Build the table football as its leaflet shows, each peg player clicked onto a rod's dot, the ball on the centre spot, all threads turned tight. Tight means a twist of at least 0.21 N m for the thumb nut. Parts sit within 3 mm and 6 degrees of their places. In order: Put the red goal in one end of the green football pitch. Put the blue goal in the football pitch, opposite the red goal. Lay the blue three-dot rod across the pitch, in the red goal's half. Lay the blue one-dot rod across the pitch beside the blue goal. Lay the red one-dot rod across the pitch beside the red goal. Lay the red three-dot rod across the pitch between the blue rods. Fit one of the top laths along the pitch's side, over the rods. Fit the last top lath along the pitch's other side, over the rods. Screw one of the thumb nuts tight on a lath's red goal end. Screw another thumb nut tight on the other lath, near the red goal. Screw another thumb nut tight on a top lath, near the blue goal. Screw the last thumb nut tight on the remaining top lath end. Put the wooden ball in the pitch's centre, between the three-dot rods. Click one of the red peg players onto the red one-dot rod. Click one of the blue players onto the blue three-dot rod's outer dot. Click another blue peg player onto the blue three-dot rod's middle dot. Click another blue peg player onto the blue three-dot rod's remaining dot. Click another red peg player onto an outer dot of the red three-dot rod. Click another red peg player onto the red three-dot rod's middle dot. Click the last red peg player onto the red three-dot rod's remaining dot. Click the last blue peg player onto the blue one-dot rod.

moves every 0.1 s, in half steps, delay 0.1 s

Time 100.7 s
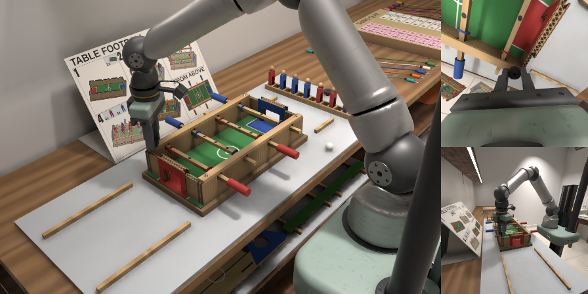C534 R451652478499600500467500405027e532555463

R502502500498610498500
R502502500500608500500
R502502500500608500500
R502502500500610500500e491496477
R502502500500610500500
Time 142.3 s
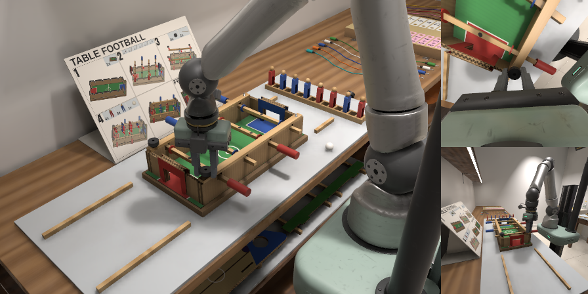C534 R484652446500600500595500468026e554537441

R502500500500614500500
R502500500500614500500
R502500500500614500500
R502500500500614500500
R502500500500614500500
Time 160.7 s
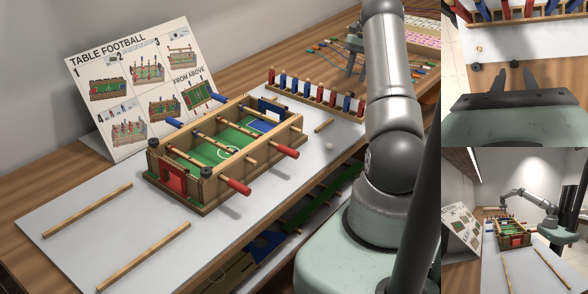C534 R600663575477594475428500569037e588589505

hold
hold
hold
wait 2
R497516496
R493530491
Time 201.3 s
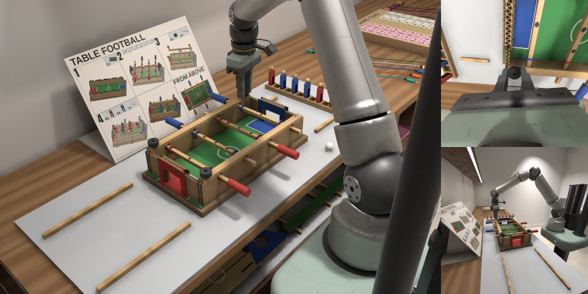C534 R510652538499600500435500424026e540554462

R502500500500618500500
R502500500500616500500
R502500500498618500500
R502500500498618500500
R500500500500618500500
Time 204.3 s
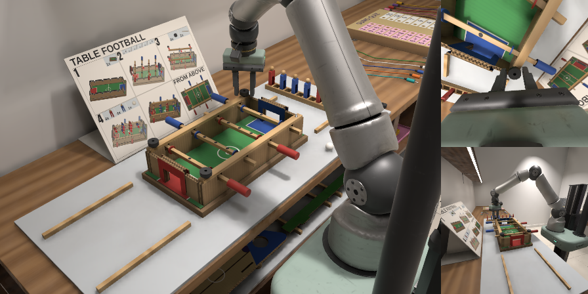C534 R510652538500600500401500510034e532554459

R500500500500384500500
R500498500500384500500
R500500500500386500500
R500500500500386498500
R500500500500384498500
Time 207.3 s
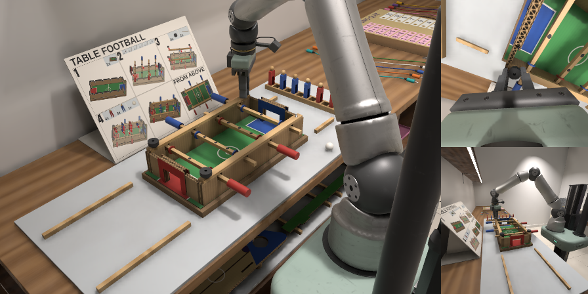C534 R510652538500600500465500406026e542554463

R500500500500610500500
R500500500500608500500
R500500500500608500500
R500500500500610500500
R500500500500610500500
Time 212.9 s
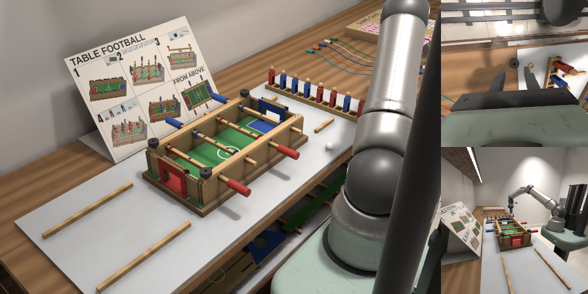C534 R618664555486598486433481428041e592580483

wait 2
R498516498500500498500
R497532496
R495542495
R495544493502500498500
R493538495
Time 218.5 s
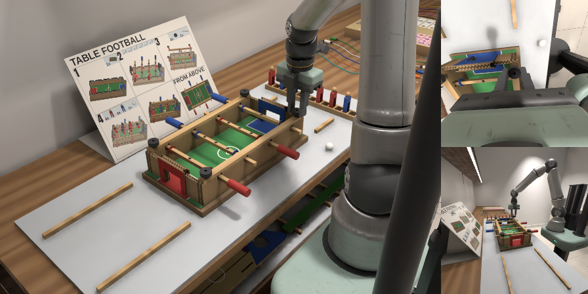C534 R543651506500600500561500421027e563537437

R500500502500618500500
R500500502500620500500
R500500502500620500500
R500500502500618500500
R500500502500618500500
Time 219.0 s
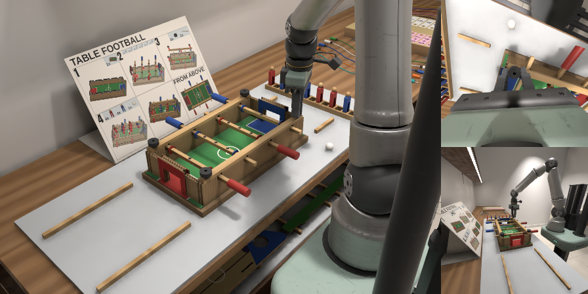C534 R543651506500600500456500410027e559537436

R500500502500620500500
R500500502500620500500e498500498
R500500502500620500500
R500500502500618502500
R500500502502618500500
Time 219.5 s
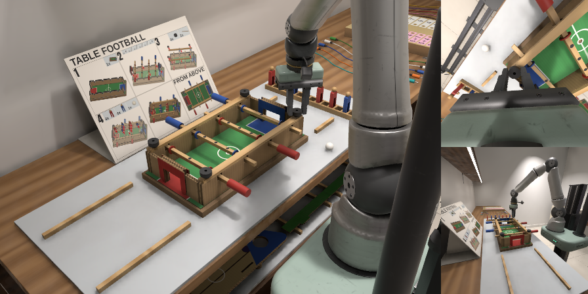C534 R543651506500600500400500501027e557537435

R500500502500620500500
R500500502500620502500
R502500502502618500500
R502500502500618500500
R502500502500618500500
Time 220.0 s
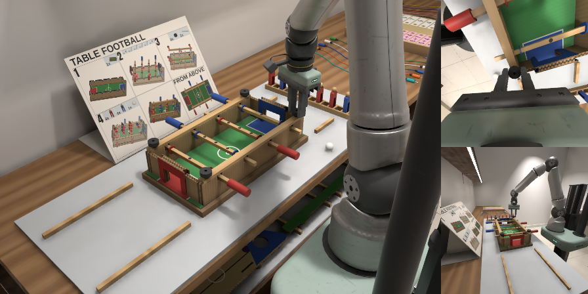C534 R543651506500600500458500591027e554537435

R502500502502618500500
R502500502500618500500
R502500502500620500500
R502500502500614500500
R502500502500580500500
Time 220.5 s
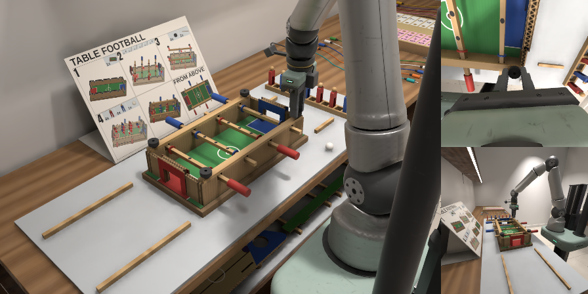C534 R543651506499600500563500578027e551537434

R502500502500546498510
R502500502500520498508
R502500502500506500500
hold
hold
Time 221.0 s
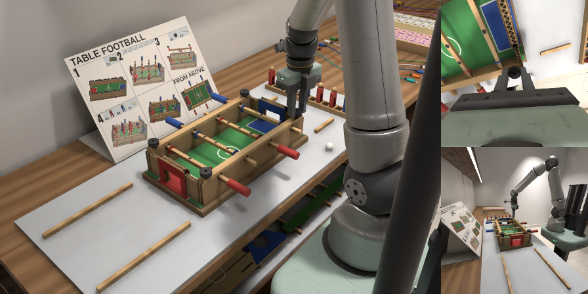C534 R543651506500600500584500554027e549537434

hold
R500500500
hold
R500500500500490500500
R500500500500450500500
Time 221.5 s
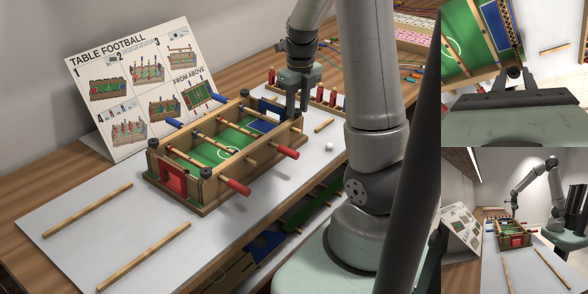C534 R543651506500600500584500554035e549537434

R500500500500406500500
R500500500500386500500
R500500500500382500500
R500500500500382500500
R500500500500382500500
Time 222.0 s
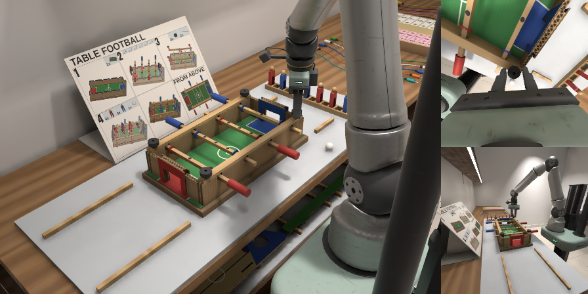C534 R543651506500600500506500600035e552537434

R500500500500382500500
R500500500500382500500
R500500500500382500500e519498503
R500500500500382500500
R502500500500384500500
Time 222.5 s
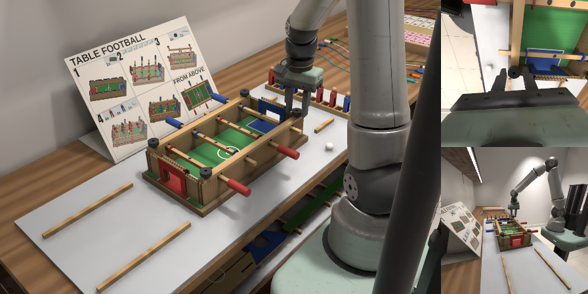C534 R543651506500600500413500549035e555537435

R500500500500382500500
R500500500500382500500
R500500500500382500500
R500500500500382500500
R500500500500382500500
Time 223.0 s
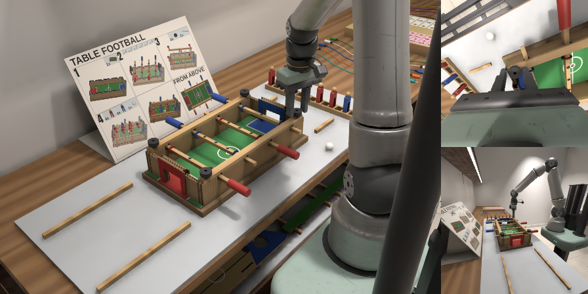C534 R543651506500600500418500443035e558537436

R500500500500382500500
R500500500500382500500
R500500500502382500500
R500500500502382500500
R500500500500382500500
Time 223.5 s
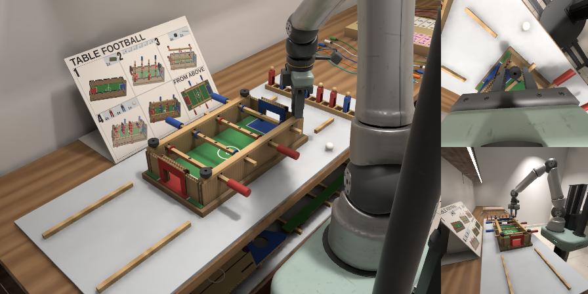C534 R543651506500600500516500401035e561537436

R500502500500384500500
R500500500500384500500
R500500498500388500500
R500500500500416500500
R500500500502450500488e512502502
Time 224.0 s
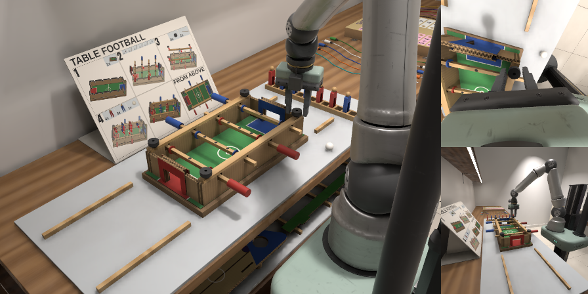C534 R543651506500600500591500459035e564537437

R500500500502478500500
R500500500500494500500
R500500500500500500493
hold
R500500500500500500504
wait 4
R500500500500550500500
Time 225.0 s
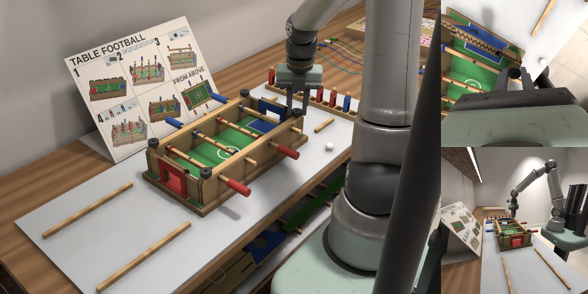C534 R543651506500600500598500481027e566537437

R500500500500600500500
R500500500500618500500
R500500500500618500500
R500500500500618500500
R500500500500618502500
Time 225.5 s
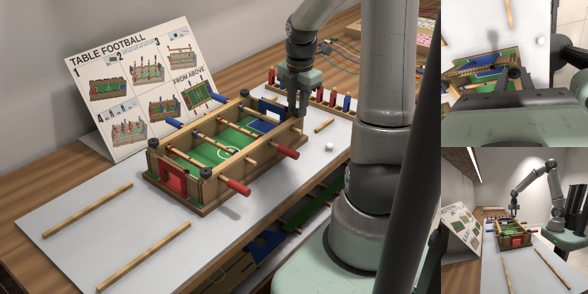C534 R543651506500600500553500415027e563537437

R500500500500618502500
R500500502500618500500
R500500502500618500500
R500500502500618500500
R500500502500618500500
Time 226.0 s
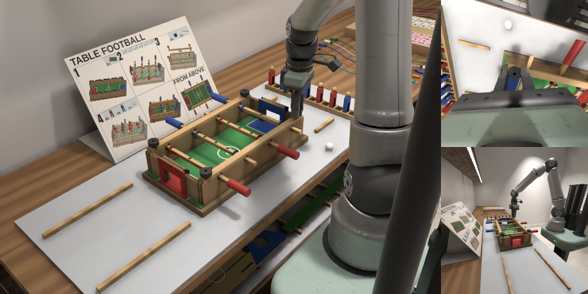C534 R543651506500600500447500415027e559537436

R500500502500618500500
R500500502500618500500
R500500502500618500500
R501500504500618500500
R501500504502618500500
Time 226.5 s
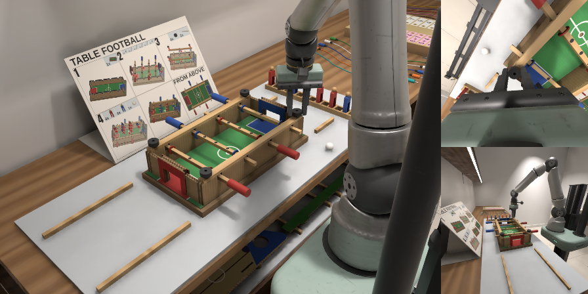C534 R543651506500600500401500511027e556537435

R501500504502618500500
R502500502500618500500
R502500502500618500500
R502500502502618500500e498500498
R502500502502618500500
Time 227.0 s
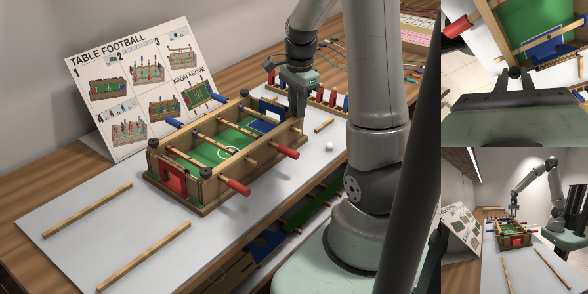C534 R543651506500600500466500594027e553537435

R502500502500618500500
R502500502500618500500
R502500500500614500500
R502500500500584500500
R502500500500548500510
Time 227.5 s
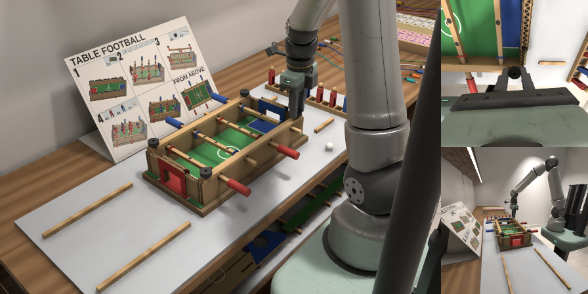C534 R543651506500600500561500579027e551537434

R502500500500522500507
R500500500500508500500
hold
R500500500500490500500
R500500500500448500500
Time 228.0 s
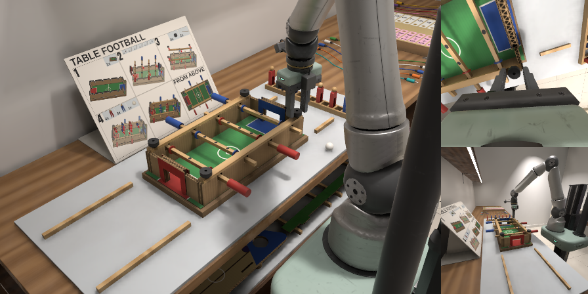C534 R543651506500600500584500554037e550537434

R500500500500406500500
R500500500500386500500
R500500500500382500500
R500500500500382500500
R500500500500382500500
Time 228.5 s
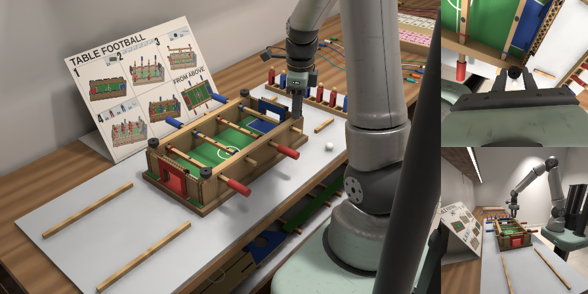C534 R543651506500600500518500598034e552537435

R500500500500382500500
R500500500500382500500
R500500500500384500500
R500500500500382500500
R500500500500382500500
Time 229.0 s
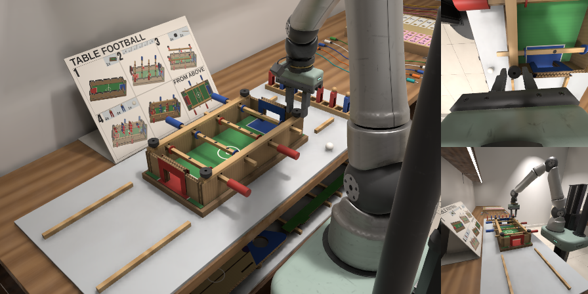C534 R543651506500600500419500559034e555537435

R500500500500382500500
R500500500500382500500
R500500500500382500500
R500500500500382500500
R500500500502382500500e516500502
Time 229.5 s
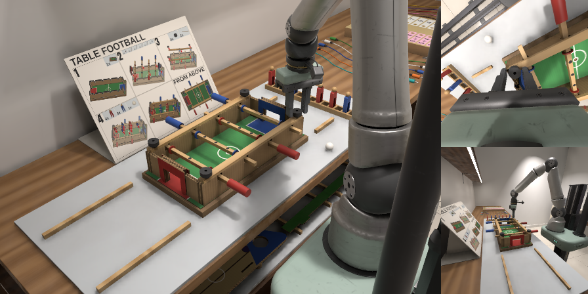C534 R543651506500600500412500452034e558537436

R500500500502382500500
R500500500500384500500
R500500500500382500500
R500500500500382500500
R500500498500382498500
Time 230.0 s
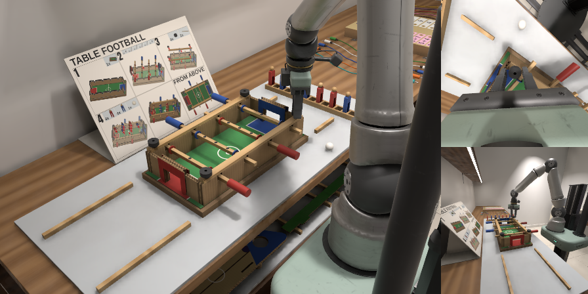C534 R543651506500600500504500400034e561537436

R500500500500382498500
R500500500500382500500
R500500500500388502500
R500500500500418500500
R500500500500452500488
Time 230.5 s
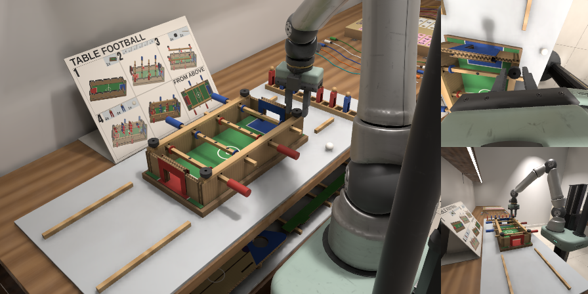C534 R543651506500600500591500459034e564537437

R500500500500478500500
hold
hold
R500500500500500500493
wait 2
R500500500500550500504
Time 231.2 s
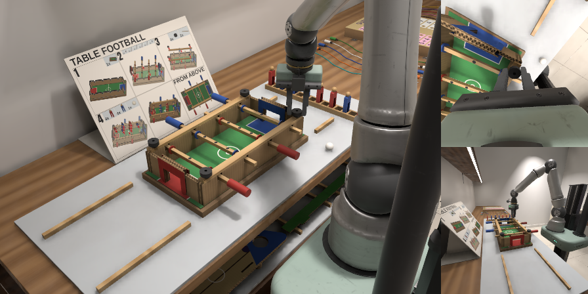C534 R543651506500600500598500481027e565538437

R500500500500600500500
R500500500500616500500
R500500500500618500500
R500500500500618500500
R500500500500618500500
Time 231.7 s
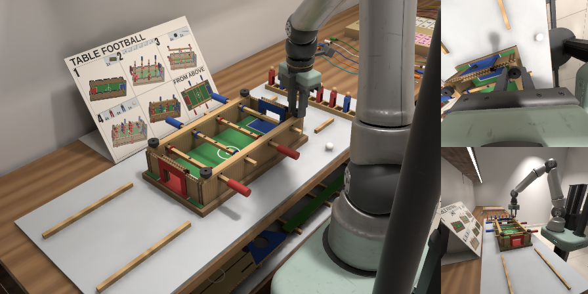C534 R543651506500600500543500410027e562537437

R500500500500618500500
R500500502500618500500e496500499
R500500502500618500500
R500500502500618500500
R500500502500618500500
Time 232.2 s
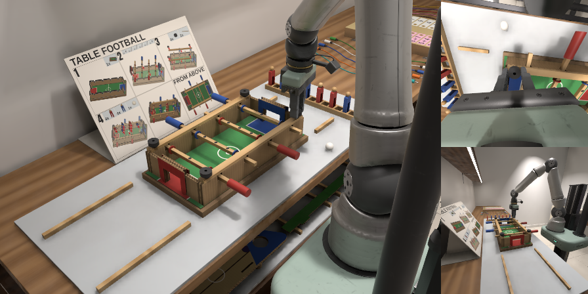C534 R543651506500600500438500422027e560537436

R500500502500618500500
R500500502500618500500
R500500502500618500500
R500500502500618500500
R500500502500618500500
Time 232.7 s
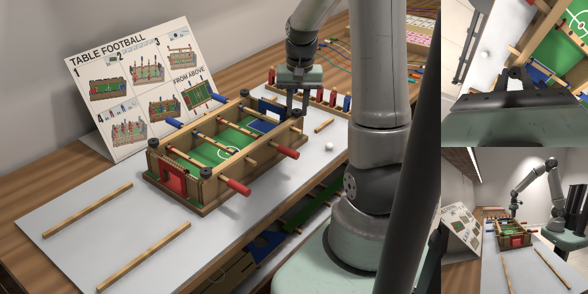C534 R543651506500600500402500522027e556537435

R500500502500618500500
R502500502500618500500
R502500502500618500500
R502500502500618500500
R502500502500618500500
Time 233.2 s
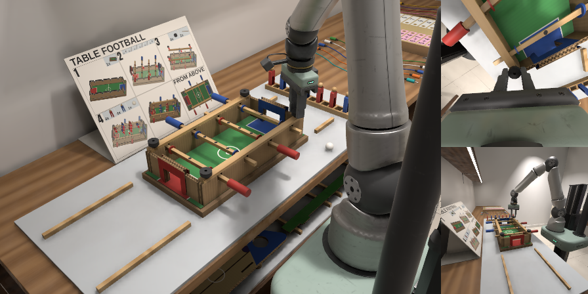C534 R543651506500600500477500597027e553537435

R502500502500618500500
R502500502500618500500e494500499
R502500500500614500500
R502500500500584500500
R502500500500548500510
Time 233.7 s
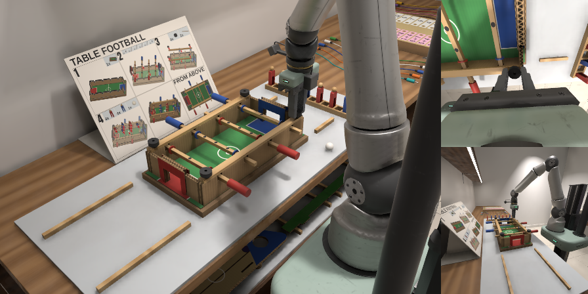C534 R543651506500600500569500572027e550537434

R502500500500522500507
R500500500
hold
R500500500500492500500
R500500500500450500500
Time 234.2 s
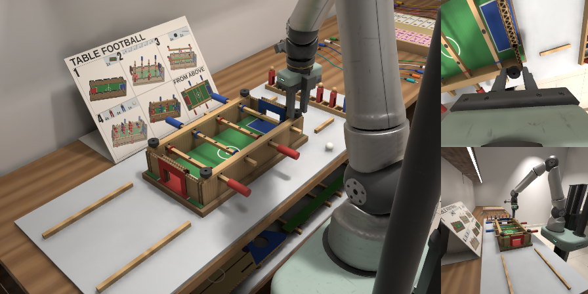C534 R543651506500600500583500555034e550537434

R500500500500406500500
R500500500500386500500
R500500500500382500500
R500500500500382500500
R500500500500382500500
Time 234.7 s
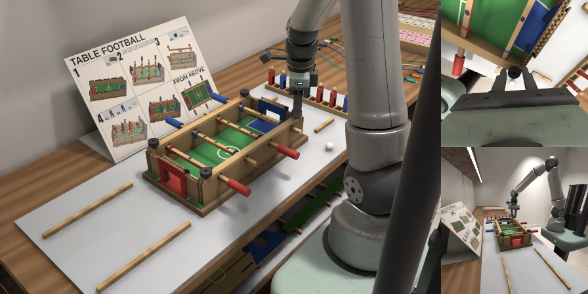C534 R543651506500600500507500600034e552537435

R500500500500382498500
R500500500500382500500
R500500500500382500500
R500500500500382500500
R498500500500382500500
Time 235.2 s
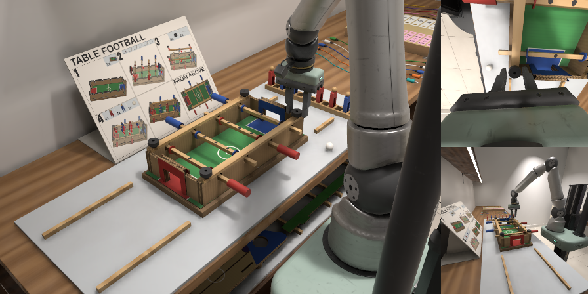C534 R543651506500600500413500549034e555537435

R500500500500382500500
R500500500500382500500
R500500500500382500500
R500500500500382500500e517500504
R500500500500382500500
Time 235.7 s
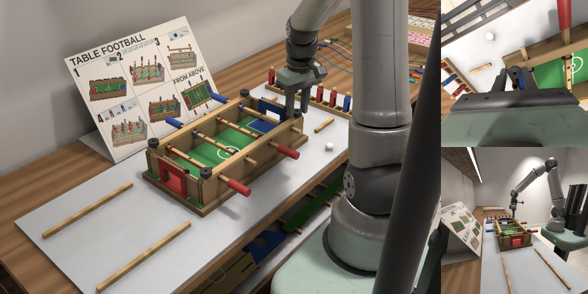C534 R543651506500600500418500443034e557537436

R500500500500382500500
R500500500502382500500
R500500500502382500500
R500500500500382500500
R500500500500382498500
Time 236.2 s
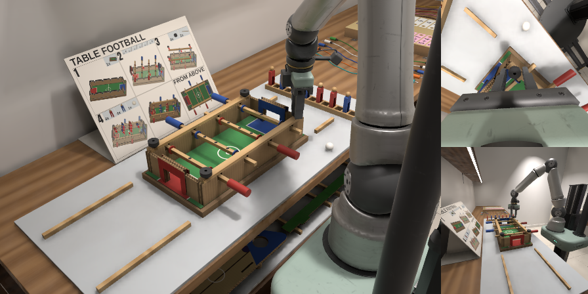C534 R543651506500600500516500401034e561537436

R500500500500382500500
R500500500500382500500
R502500500500388500500
R500500500500418500500
R500500500500452500488
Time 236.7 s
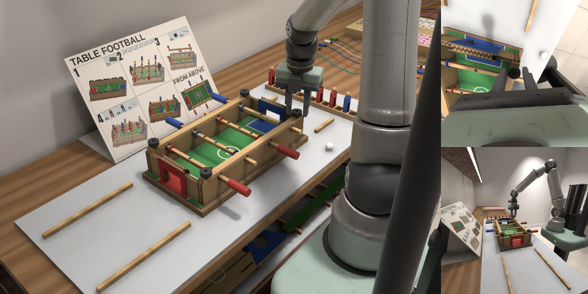C534 R543651506500600500594500466034e564537437

R500500500500478500500
R500500500
hold
R500500500500500500492
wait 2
R500500500500550500504
R500500500500600500500
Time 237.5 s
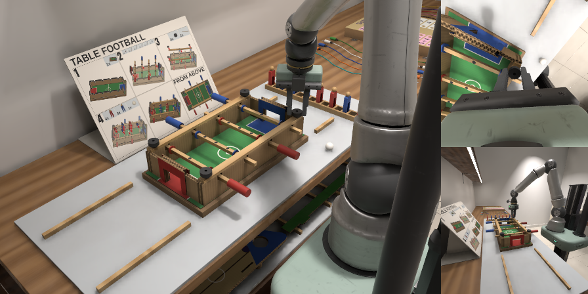C534 R543651506500600500598500481027e565538438

R500500500500616500500
R500500500500618500500
R500500500500618500500e493500497
R498500500500618500500
R498500500500618500500
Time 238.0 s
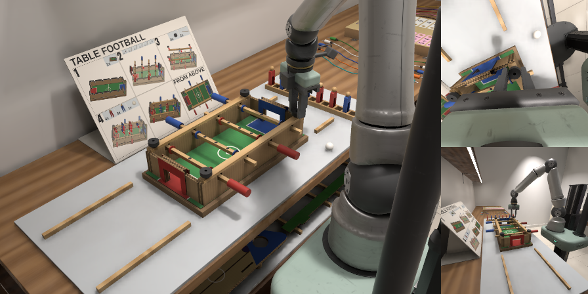C534 R543651506500600500533500406027e562537437

R498500500500618500500
R498500502500618500500
R498500502500618500500
R498500502500618500500
R500500502500618500500
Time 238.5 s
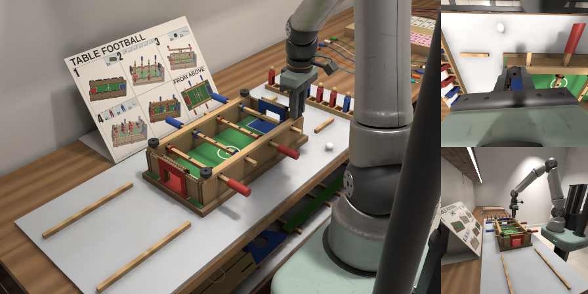C534 R543651506500600500438500422027e559537436

R500500502500618500500
R500500502502618500500
R500500502502618500500
R500500502500618500500
R500500502500618500500
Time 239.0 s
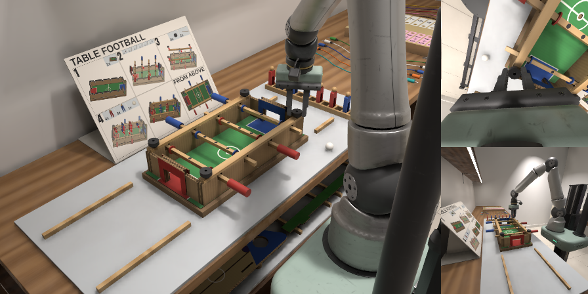C534 R543651506500600500405500533027e555537435

R502500502500618500500
R502500502500618500500
R502500502500620500500
R502500502500620500500e496500501
R502500502500618500500
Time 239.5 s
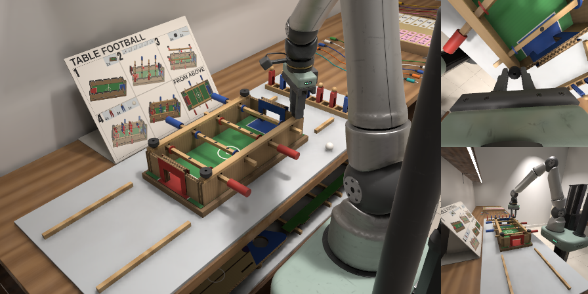C534 R543651506500600500488500599027e552537435

R502500500500618500500
R502500500500612500500
R502500500500582500500
R502500500500550500510
R502500500500524500507
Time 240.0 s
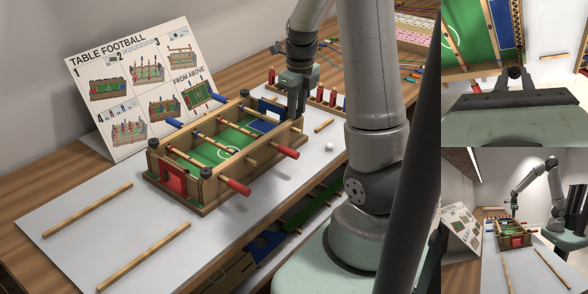C534 R543651506500600500574500567027e550537434

R500500500500498500500
R500500500500452500500
R500500500500410500500
R500500500500390500500
R500500500500386498500
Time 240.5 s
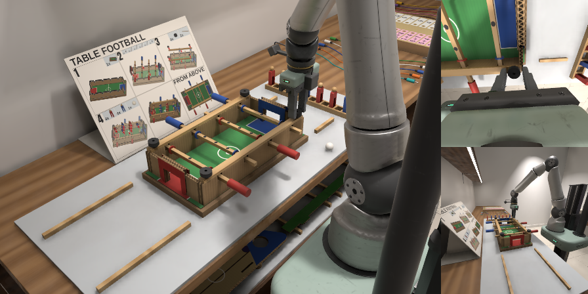C534 R543651506500600500560500580034e551537435

R500500500500386500500
R498500500500388500500
R500500500500388500500
R500500498500386500500
R500500500500386500500
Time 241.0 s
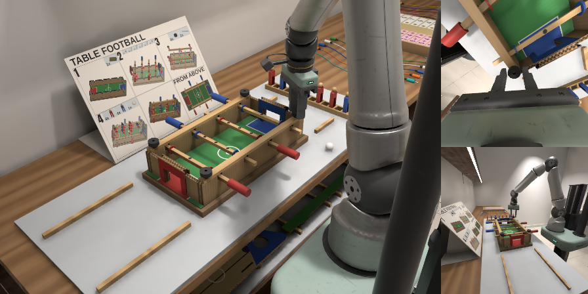C534 R543651506500600500458500591034e553537435

R500500500500386500500
R500500500500388500500
R500500500500388500500
R500500500500386500500
R500500500500386500500
